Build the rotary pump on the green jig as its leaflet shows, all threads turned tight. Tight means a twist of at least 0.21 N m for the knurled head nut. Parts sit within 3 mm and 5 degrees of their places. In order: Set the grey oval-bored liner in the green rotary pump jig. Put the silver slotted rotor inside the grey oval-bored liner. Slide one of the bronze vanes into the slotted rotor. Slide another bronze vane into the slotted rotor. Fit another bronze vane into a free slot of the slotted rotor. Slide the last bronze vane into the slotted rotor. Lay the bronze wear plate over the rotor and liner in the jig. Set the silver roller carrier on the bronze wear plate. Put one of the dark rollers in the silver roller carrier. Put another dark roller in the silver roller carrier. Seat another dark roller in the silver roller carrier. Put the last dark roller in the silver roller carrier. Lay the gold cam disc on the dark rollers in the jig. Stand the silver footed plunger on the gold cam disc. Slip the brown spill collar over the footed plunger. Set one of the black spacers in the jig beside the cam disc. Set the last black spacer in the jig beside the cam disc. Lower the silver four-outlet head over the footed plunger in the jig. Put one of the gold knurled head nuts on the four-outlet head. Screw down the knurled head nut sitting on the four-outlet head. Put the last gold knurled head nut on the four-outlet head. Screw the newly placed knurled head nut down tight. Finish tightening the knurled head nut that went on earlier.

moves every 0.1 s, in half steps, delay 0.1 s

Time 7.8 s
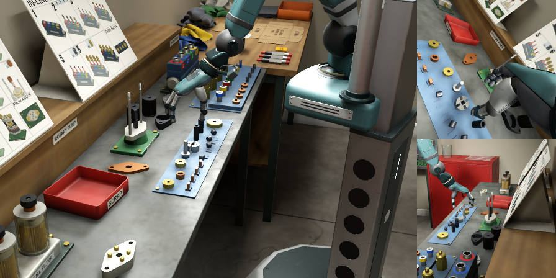C525 R489643588500600499402500480068t515506625i521588626m504589625e559514607

B502500496
B510500485
B520499469
R497502505 B530499454
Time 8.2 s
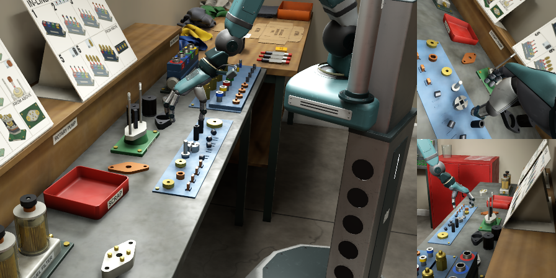C525 R488643590500600499402499481068t515506625i521588626m504589625e558514608

B538498442
R501500502 B544497434
B546497428
B546497430
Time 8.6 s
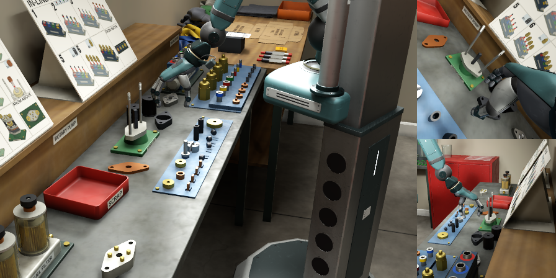C525 R475643620500600499400499498068t515506625i521588626m504589625e547514627

B544497433
B540498439
B533498451
B523499464
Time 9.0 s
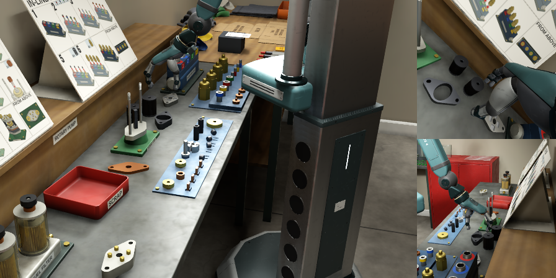C525 R466643659500600499402500518068t515506625i521588626m504589625e538514651

R501498498 B512499481
hold
R501498496
hold
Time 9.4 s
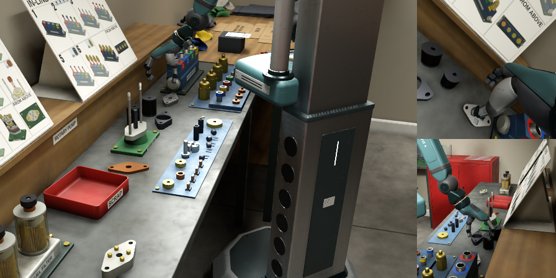C525 R464643672499600499403500524068t515506625i521588626m504589625e536514659

hold
hold
hold
R501500483500498500500
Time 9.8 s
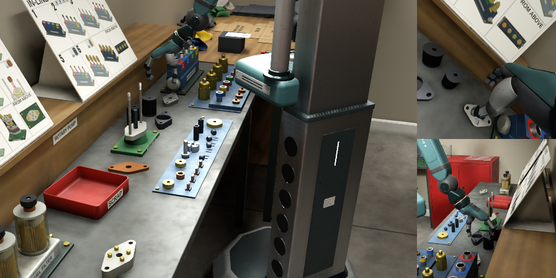C525 R464643672499600499403500524068t515506625i521588626m504589625e536514659

R503500466498494501500
R506502442498490501500
R507502423496486501500
R507504409496484499500
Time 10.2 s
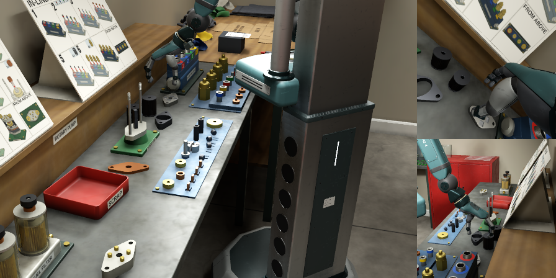C525 R465643665499600498402500520068t515506625i521588626m504589625e536513657

R507508402496482499500
R507520402496482499500
R507534409496482501500
R505546430496488501500
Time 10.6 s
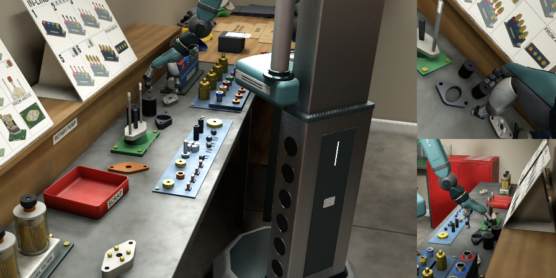C525 R467645646500600495400500507068t515506625i521588626m504589625e535514650

R504552455496492499500
R503546474
R502536487
R501520496
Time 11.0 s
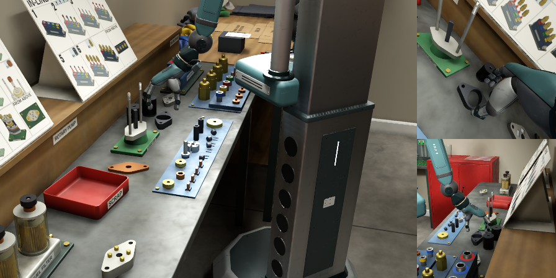C525 R468655636500600493400501501068t515506625i521588626m504589625e526519646

hold
hold
hold
R502510499
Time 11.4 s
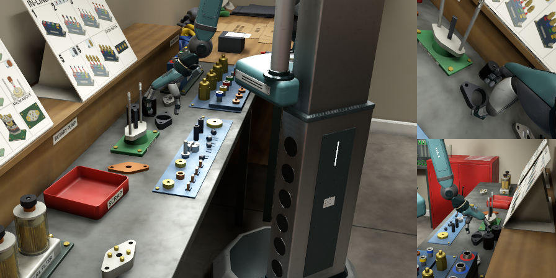C525 R468658635500600493400500501068t515506625i521588626m504589625e523521645

R502520499
R500524500
R498524501
R500520500
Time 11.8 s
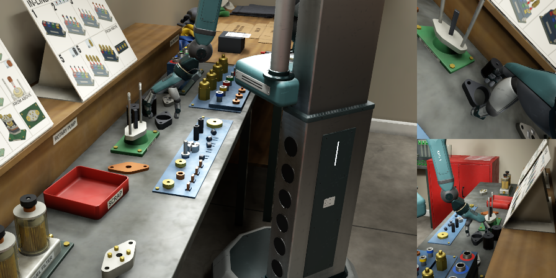C525 R468661635500600493400500501068t515506625i521588626m504589625e520524645

R500514500
R500508500
hold
hold
